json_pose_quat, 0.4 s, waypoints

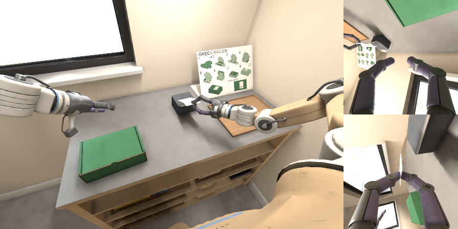R 492 -421 151, 91 34 -23, -26 5 -96, 0, tips 0 -7 145, 0 5 146. L 529 -48 260, 38 -61 -70, 62 72 -29, 25, tips 0 21 146, 0 -20 147. Base. Head -32 43. Camera 88 -47 589, 62 -38 -69, -52 -85 0
{"right": {"position": [0.492, -0.421, 0.151], "rotation": [0.533, -0.613, 0.489, -0.319], "gripper": 0.000, "thumb": [0.000, -0.007, 0.145], "index": [0.000, 0.005, 0.146]}, "left": {"position": [0.529, -0.048, 0.260], "rotation": [0.293, 0.269, 0.881, -0.255], "gripper": 0.025, "thumb": [0.000, 0.021, 0.146], "index": [0.000, -0.020, 0.147]}, "base": [0.000, 0.000, 0.000], "head": [-0.550, 0.752]}

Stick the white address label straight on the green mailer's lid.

{"right": {"position": [0.491, -0.331, 0.151], "rotation": [0.526, -0.619, 0.494, -0.309], "thumb": [0.000, 0.002, 0.140], "index": [0.000, -0.009, 0.138]}, "left": {"position": [0.532, -0.048, 0.245], "rotation": [0.283, 0.252, 0.889, -0.256], "index": [0.000, -0.021, 0.147]}}
